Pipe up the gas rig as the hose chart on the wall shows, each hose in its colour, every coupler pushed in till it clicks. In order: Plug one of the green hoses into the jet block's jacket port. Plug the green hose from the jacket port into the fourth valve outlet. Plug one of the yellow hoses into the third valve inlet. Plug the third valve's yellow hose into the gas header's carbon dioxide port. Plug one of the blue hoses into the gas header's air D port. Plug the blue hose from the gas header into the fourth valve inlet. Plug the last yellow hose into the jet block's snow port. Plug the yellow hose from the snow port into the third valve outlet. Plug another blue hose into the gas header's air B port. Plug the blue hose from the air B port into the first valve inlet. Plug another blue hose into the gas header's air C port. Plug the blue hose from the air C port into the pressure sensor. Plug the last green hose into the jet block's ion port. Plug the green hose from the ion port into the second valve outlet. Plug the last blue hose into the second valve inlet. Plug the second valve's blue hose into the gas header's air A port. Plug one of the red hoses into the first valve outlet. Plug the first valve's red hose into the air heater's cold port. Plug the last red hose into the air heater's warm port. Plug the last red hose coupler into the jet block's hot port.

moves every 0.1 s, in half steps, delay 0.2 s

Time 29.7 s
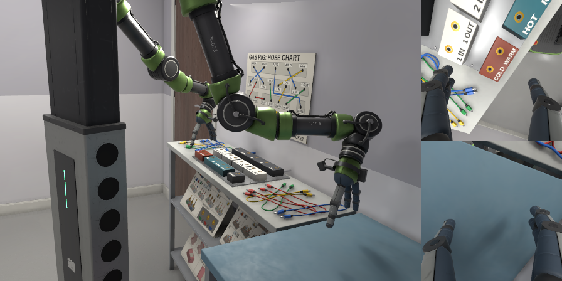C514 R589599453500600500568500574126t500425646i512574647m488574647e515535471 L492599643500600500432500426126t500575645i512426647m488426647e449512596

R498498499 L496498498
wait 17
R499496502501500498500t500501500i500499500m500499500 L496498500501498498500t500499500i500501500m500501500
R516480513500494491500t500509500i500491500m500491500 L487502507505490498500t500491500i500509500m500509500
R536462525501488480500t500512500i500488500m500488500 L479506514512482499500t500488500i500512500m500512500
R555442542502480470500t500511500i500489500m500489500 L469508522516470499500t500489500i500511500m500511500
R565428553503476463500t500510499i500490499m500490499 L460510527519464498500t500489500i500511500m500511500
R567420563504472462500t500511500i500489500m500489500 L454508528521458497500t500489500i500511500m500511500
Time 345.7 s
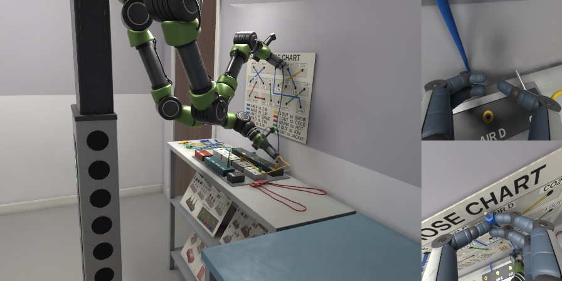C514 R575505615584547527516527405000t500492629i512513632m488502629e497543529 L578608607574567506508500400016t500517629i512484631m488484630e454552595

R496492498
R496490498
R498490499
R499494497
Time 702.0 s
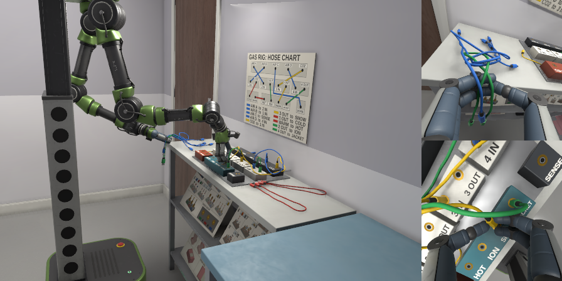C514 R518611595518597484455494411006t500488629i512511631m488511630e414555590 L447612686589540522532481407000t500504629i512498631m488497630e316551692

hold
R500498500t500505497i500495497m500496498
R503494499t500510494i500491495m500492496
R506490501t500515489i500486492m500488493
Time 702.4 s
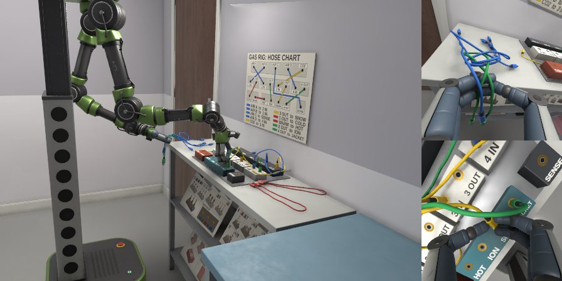C514 R518611595518597485455494411006t500488629i512511631m488511630e414555590 L447612686589540522532481407000t500504629i512498631m488497630e316551692

R507486499501498498500t500516488i500485490m500486492
R500484500504492488500t500513491i500484490
R488484496507484477500t500513492i500482489
R478484495509478469500t500513491m500490494
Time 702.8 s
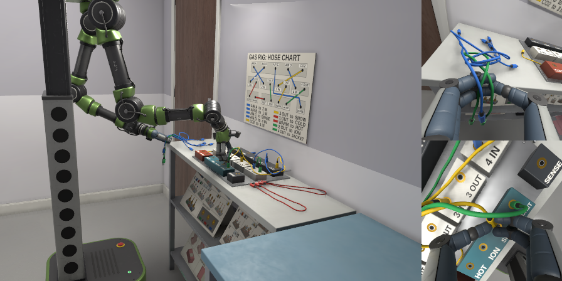C514 R519610595518597485455494411001t500492626i512511631m488507629e415555590 L447612686589540522532481407000t500504629i512498631m488497630e316551692

R474486494511474465500
R472484493512474463500
R471486492512474463500
R469486491511474465500t500512493i500483489m500492495
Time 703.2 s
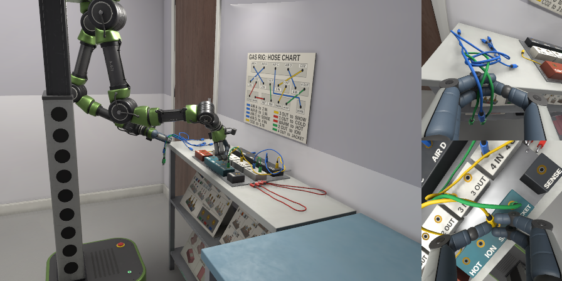C514 R518607595533594492465504406000t500491626i512511631m488506629e407557590 L447612686589540522532481407000t500504629i512498631m488497630e316551692

R467486490509474464500t500509496i500485491m500494497
R464486491509474464500t500508496i500486491m500495497
R461486489510474463500
R459486488512474463500
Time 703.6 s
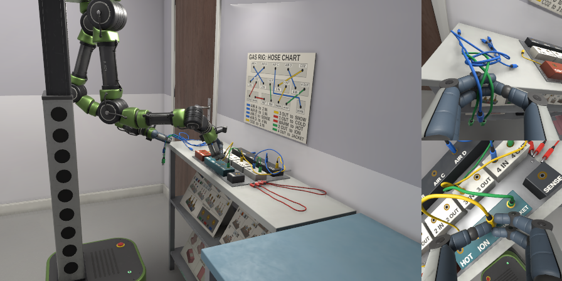C514 R513605594552586504482516403000t500491627i512511631m488506629e397557590 L447612686589540522532481407000t500504629i512498631m488497630e316551692

R461488489511476465500
R472490493508482475500t500509495i500485490m500494496
R484494496t500510495i500484489m500493496
hold
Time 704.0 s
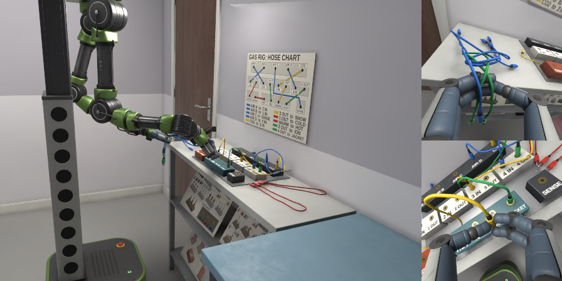C514 R507603592566573518500524403000t500491627i512511631m488506629e389557593 L447612686589540522532481407000t500504629i512498631m488497630e316551692

hold
hold
hold
R498498499
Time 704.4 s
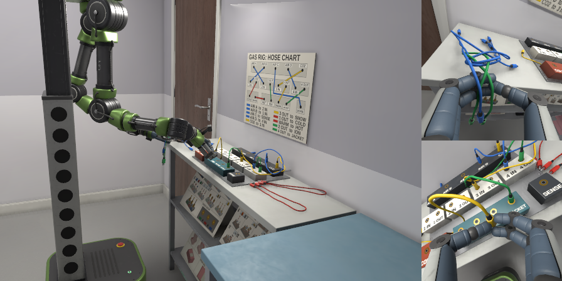C514 R506602592570568522506525403000t500491627i512511631m488506630e388557593 L447612686589540522532481407000t500504629i512498631m488497630e316551692

hold
hold
hold
Rt500509495i500483488
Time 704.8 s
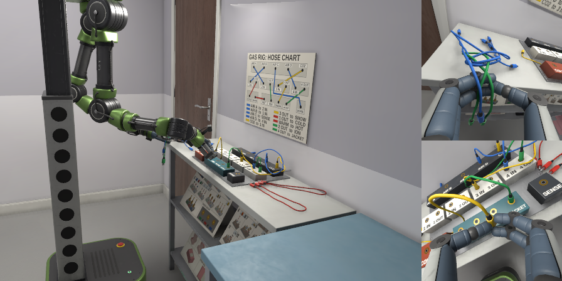C514 R506602592570568522506525403000t500491627i512511631m488506630e388557593 L447612686589540522532481407000t500504629i512498631m488497630e316551692

hold
Rt500507497i500486490m500495496
Rt500506498i500487491m500496497
Rt500505499m500497498
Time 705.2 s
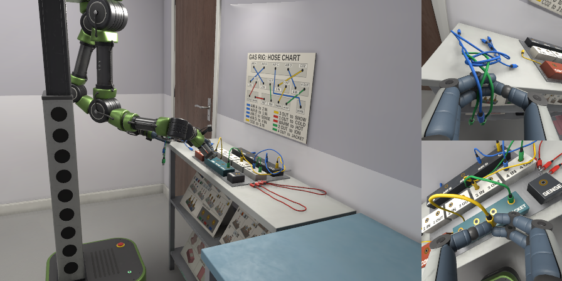C514 R506602592570568522506525403000t500491627i512511631m488506630e388557593 L447612686589540522532481407000t500504629i512498631m488497630e316551692

Rt500504499m500498498
Rt500504499
hold
hold
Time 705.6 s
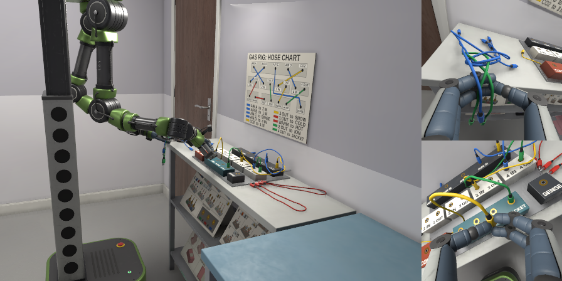C514 R506602592570568522506525403000t500491628i512511631m488506630e388557593 L447612686589540522532481407000t500504629i512498631m488497630e316551692

R514506503499498488500t500504499
R530512507498494477500
R542520510498492470500
R541522512497492471500
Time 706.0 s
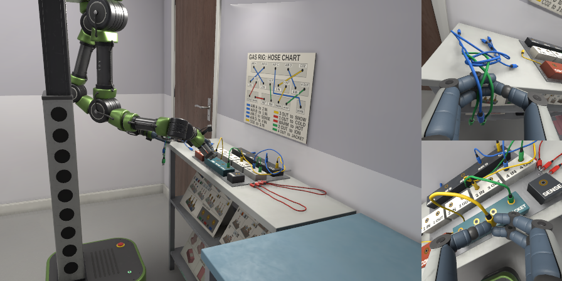C514 R507602592571566522507525403001t500491628i512511631m488506630e389557593 L447612686589540522532481407000t500504629i512498631m488497630e316551692

R529522510497494479500t500502500i500488492m500500499
R517518506i500489492
R507514504
R503510504
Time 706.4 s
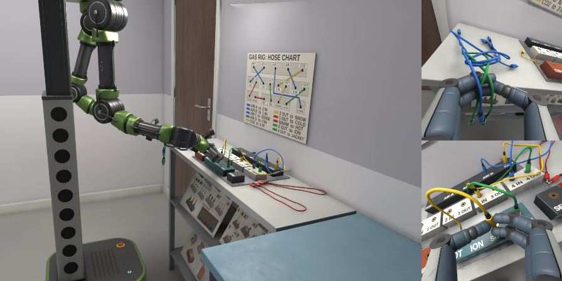C514 R513605594579556524514522403001t500490629i512511631m488506630e393557592 L447612686589540522532481407000t500504629i512498631m488497630e316551692

R501508503
R501508503
R499508502
R497508501
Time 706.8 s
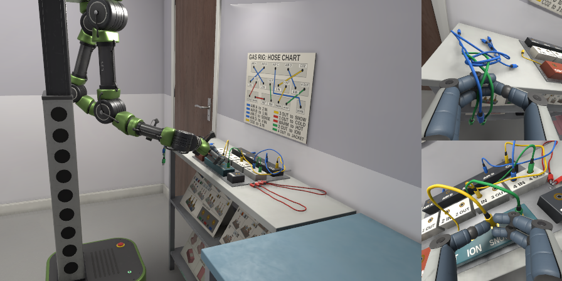C514 R514608594580555525515521403002t500490630i512511631m488506629e394557591 L447612686589540522532481407000t500504629i512498631m488497630e316551692

R496508500
R496506498t500504498m500500501
hold
Rm500497498
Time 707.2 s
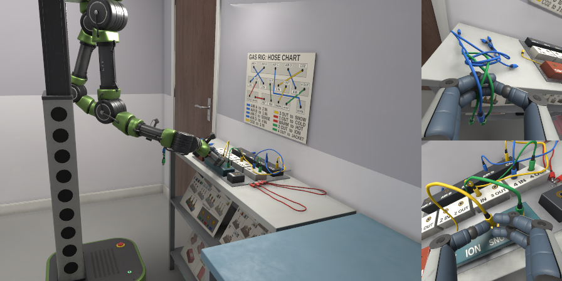C514 R514609595580555525515522404002t500489630i512510631m488506629e394557591 L447612686589540522532481407000t500504629i512498631m488497630e316551692

Rt500505497i500488492
Rt500506497m500496497
R497504501
Rm500498499
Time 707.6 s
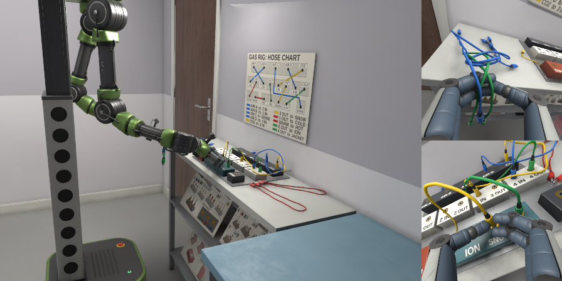C514 R514609594580554525515521404001t500490629i512510631m488505629e395557591 L447612686589540522532481407000t500504629i512498631m488497630e316551692

hold
hold
R495504497
R491504495
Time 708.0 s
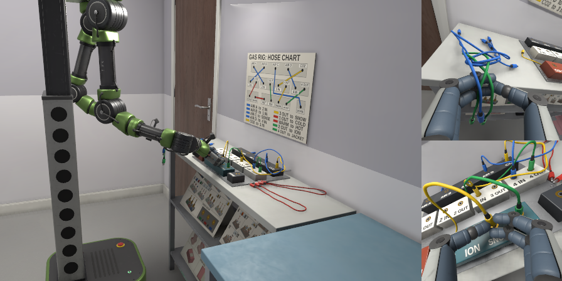C514 R514609594580554525515521403000t500490629i512510631m488503627e394557591 L447612686589540522532481407000t500504629i512498631m488497630e316551692

hold
hold
R496504498t500506498
Rt500507497i500488492m500499500
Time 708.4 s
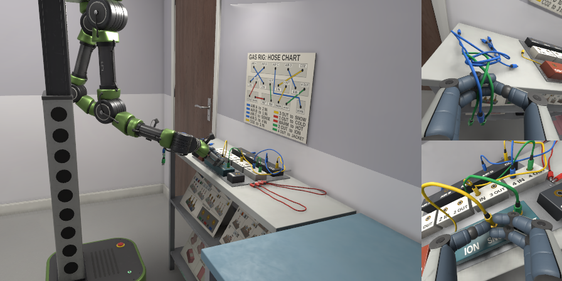C514 R513609594580554525515521403000t500490629i512510630m488503627e394557591 L447612686589540522532481407000t500504629i512498631m488497630e316551692

hold
hold
hold
hold
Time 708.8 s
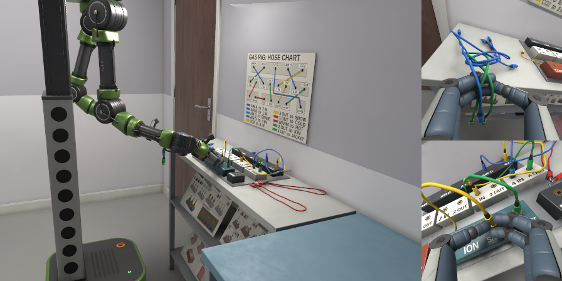C514 R513609594580554525515521404000t500490629i512510630m488502627e394557591 L447612686589540522532481407000t500504629i512498631m488497630e316551692

R498504499
R499504497
R496504498
R494504499
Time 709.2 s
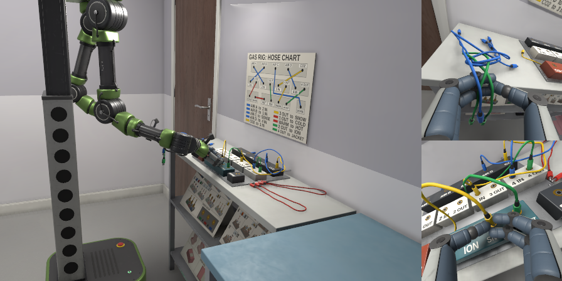C514 R513609594580554525515521404000t500490629i512510630m488502627e394557591 L447612686589540522532481407000t500504629i512498631m488497630e316551692

R495504502
R498504504
R503504504
hold
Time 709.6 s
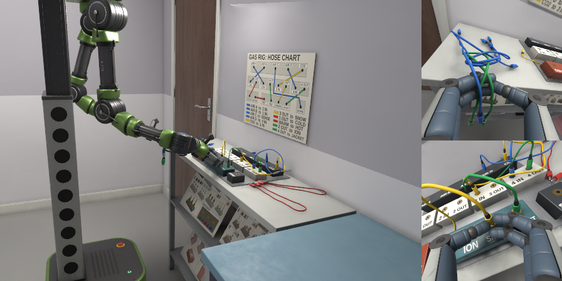C514 R513609593580554525515521404000t500490630i512510630m488502627e394557591 L447612686589540522532481407000t500504629i512498631m488497630e316551692

R500504500
R496504498
hold
hold
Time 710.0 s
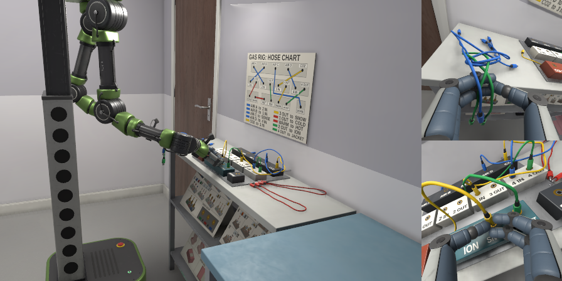C514 R513610594580554525515521403000t500490630i512510630m488502627e394557591 L447612686589540522532481407000t500504629i512498631m488497630e316551692

hold
hold
hold
R498500499
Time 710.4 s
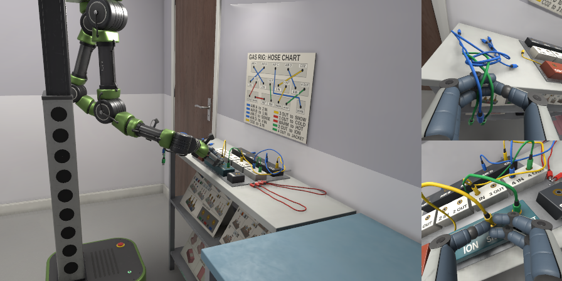C514 R513610593580554525515521404000t500490630i512510630m488502627e394557591 L447612686589540522532481407000t500504629i512498631m488497630e316551692

R498498499
hold
Rt500506497i500489494m500501500
Rt500503498i500492495m500503501
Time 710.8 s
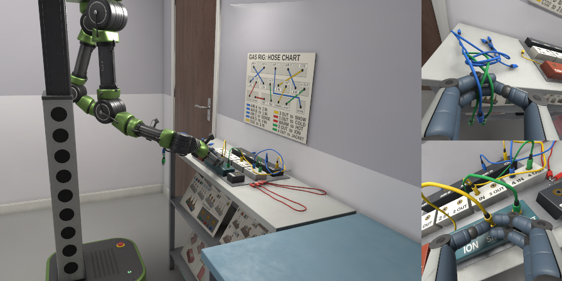C514 R513609593580555525515522404000t500490630i512510630m488502627e394557591 L447612686589540522532481407000t500504629i512498631m488497630e316551692

Rt500502499i500493496m500504502
hold
Rt500503499
Rt500504498i500492496m500500499
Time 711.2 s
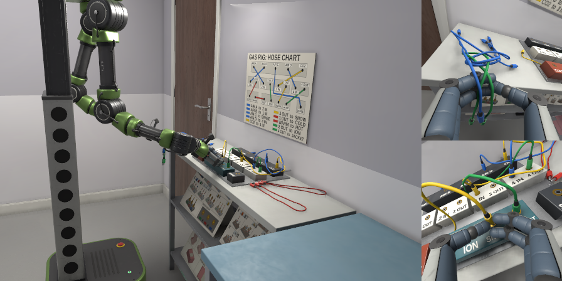C514 R513609593580555525515522404000t500489630i512510630m488504628e394557591 L447612686589540522532481407000t500504629i512498631m488497630e316551692

Rt500502499i500496498m500499500
Rt500501499i500500501m500499500
Rt500499499i500502500m500502500
Rt500497499i500504500m500504500
